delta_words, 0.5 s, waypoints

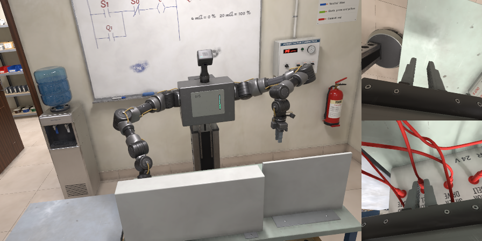R -242 857 999, 4 79 -61, 100 0 6, 11. L 506 749 1372, 0 100 0, 9 0 -100, 24. Base. Camera 960, -4 39 92, 100 9 0

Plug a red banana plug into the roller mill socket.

R right 1 up 1 near 14 tipaway 0 close 11 L right 0 B500500500
